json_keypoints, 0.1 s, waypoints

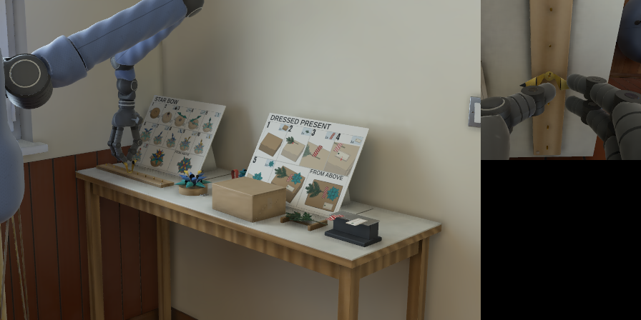R 556 -529 80, -3 5 -100, -54 84 6, 12, tips 0 -18 177, 15 16 179, -15 17 178. Base. Camera -2057 -442 645, 96 -19 -22, -20 -98 1
{"arm": {"points": [560.2, -535.4, 199.4, 565.0, -542.6, 78.6, 547.8, -516.0, 80.5], "thumb": [0.0, -17.7, 177.1], "index": [15.2, 16.5, 178.5], "middle": [-15.2, 16.6, 178.3]}, "base": [0.0, 0.0, 0.000]}

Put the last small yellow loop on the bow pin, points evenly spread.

{"arm": {"points": [558.7, -535.1, 182.7, 563.6, -542.3, 62.0, 546.4, -515.7, 63.9], "thumb": [0.0, -17.5, 177.0], "index": [15.2, 15.9, 178.5], "middle": [-15.2, 16.0, 178.2]}, "base": [0.0, 0.1, 0.000]}
